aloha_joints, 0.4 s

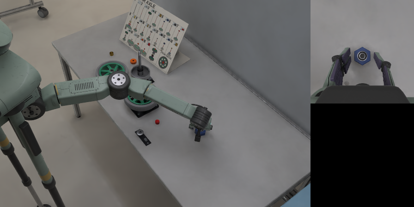R joints 33 91 102 49 110 90 75, 713 -526 49, 46 19 -87, 38 -93 0, 64. Torso joints 606. Base. Camera -209 -959 1334, 53 40 -75, 60 -80 0
[0.577, 1.597, 1.781, 0.851, 1.921, 1.566, 1.301, 0.53, 0.606, 0.000, 0.000, 0.000]

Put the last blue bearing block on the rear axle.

[0.583, 1.569, 1.794, 0.837, 1.932, 1.539, 1.295, 0.53, 0.606, 0.000, 0.000, 0.000]
